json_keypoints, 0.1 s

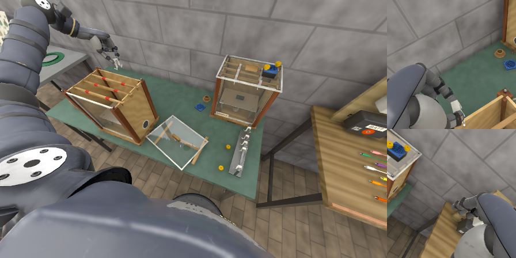R 496 -355 1274, 0 0 -100, 100 0 0, 96, tips 15 -12 123, 21 106 124, 4 106 125, -13 107 122, -28 104 102. L 531 562 1111, -5 -31 -95, -99 15 0, 5, tips 16 -33 124, 16 -61 125, 6 -45 62, -10 -43 56, -22 -42 50. Base. Head 21 56. Camera 116 25 1418, 52 20 -83, 36 -93 0
{"right": {"points": [496.4, -355.2, 1393.9, 438.4, -355.2, 1273.9, 554.4, -355.1, 1273.9], "thumb": [15.0, -12.1, 123.1], "index": [21.1, 105.7, 124.2], "middle": [4.0, 106.3, 125.3], "ring": [-12.5, 106.7, 121.6], "little": [-28.1, 104.4, 102.2]}, "left": {"points": [536.1, 599.9, 1225.1, 518.3, 564.4, 1111.2, 543.0, 560.6, 1111.2], "thumb": [16.1, -32.9, 124.2], "index": [15.9, -60.8, 125.4], "middle": [6.4, -45.1, 62.3], "ring": [-10.5, -42.5, 55.5], "little": [-22.1, -42.2, 50.5]}, "base": [0.0, 0.0, 0.000], "head": [0.365, 0.985]}

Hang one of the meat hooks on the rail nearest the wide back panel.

{"right": {"points": [496.4, -355.4, 1393.8, 438.4, -355.3, 1273.8, 554.4, -355.3, 1273.8], "thumb": [14.9, -12.0, 123.1]}, "left": {"points": [515.6, 649.6, 1216.9, 502.6, 612.6, 1103.0, 522.5, 610.9, 1103.1], "thumb": [17.4, -43.9, 121.2], "index": [17.5, -50.0, 122.1], "middle": [6.4, -45.1, 62.2], "ring": [-10.7, -42.8, 55.3], "little": [-21.8, -42.1, 50.5]}, "head": [0.363, 0.984]}
